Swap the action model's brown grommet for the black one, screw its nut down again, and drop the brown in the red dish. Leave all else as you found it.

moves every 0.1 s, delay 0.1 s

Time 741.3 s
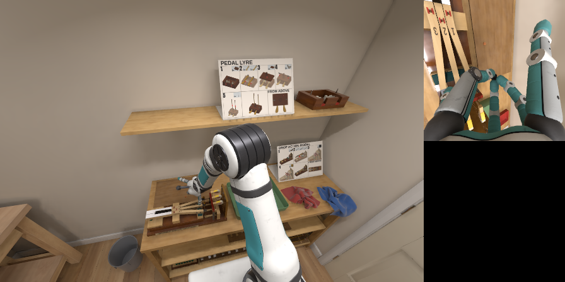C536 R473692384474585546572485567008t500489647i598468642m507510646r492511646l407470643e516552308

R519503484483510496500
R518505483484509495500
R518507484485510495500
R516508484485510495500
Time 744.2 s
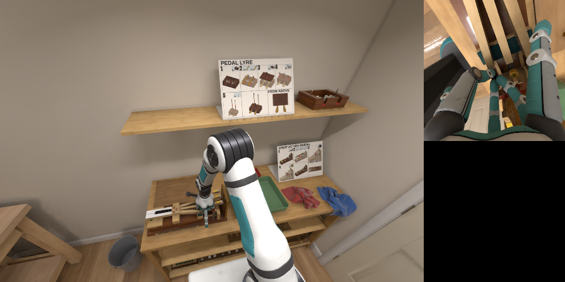C536 R489716366500600500591500541008t500489647i598468642m507510646r492510647l407470643e511564322

hold
hold
Rt500503498i502499499m499499499r502497498
Rt500501500i501500500m499500500r500499500
Rt500499500m500501500r500501500
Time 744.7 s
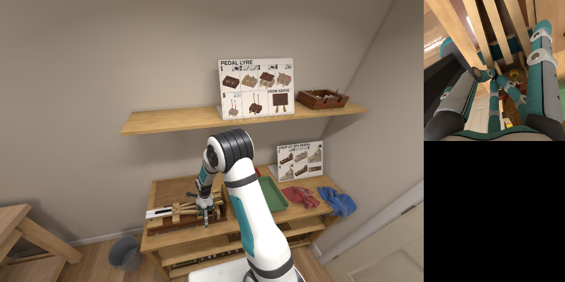C536 R489716366500600500591500541009t500488647i598468641m508510647r492511647l407470643e511564322

Rr499501500
Rt500499500m501501500
Rt500498500r499501500l499500499
Rt500493500i503499498m503504500r497503500l498499499
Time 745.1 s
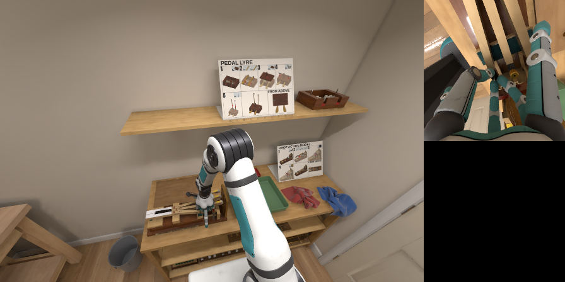C536 R489716366500600500591500541012t500487647i597469642m508512647r491512647l407470643e511564322

Rt500492500i509497493r497503500l490497494
Rt500496500i508497494r499502500l489496493
Ri511496491m501501500l489496492
R500491500t500501500i510496492l491497493
